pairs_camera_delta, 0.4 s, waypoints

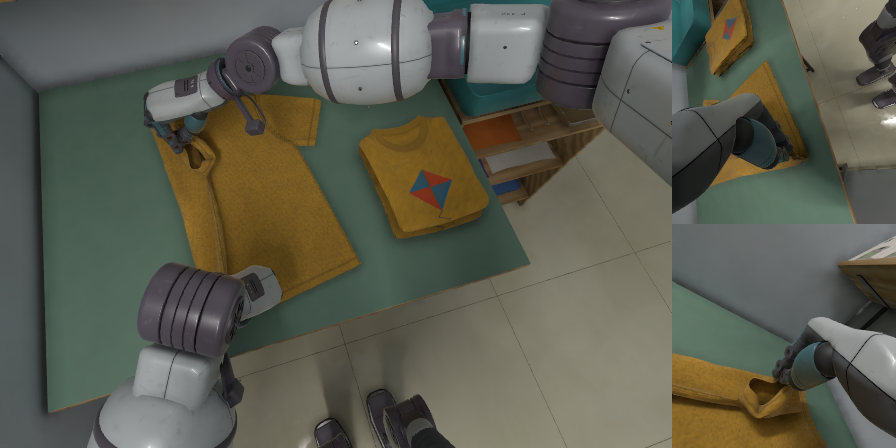R -300 -157 741, -35 36 86, -93 -6 -36, 0, tips 18 54 153, 34 55 152, 6 66 155. L -173 139 641, -54 35 77, -67 37 -64, 0, tips 17 -51 153, 30 -61 154, 6 -60 154. Base. Camera 721, 2 -38 -93

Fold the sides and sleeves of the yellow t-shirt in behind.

R: position x=-39 y=+16 z=-25 rotation rx=+1.8 ry=+4.9 rz=+0.1 grip=+1 thumb thumb_x=+6 thumb_y=+25 thumb_z=-11 index index_x=-5 index_y=-9 index_z=-4 middle middle_x=+1 middle_y=-12 middle_z=-5 | L: position x=-18 y=+6 z=-10 rotation rx=+1.1 ry=+4.4 rz=-5.3 thumb thumb_x=+7 thumb_y=-26 thumb_z=-11 index index_x=-1 index_y=+18 index_z=-8 middle middle_x=+1 middle_y=+9 middle_z=-5 | base forward=+0 left=+0 turn_left=+0.0
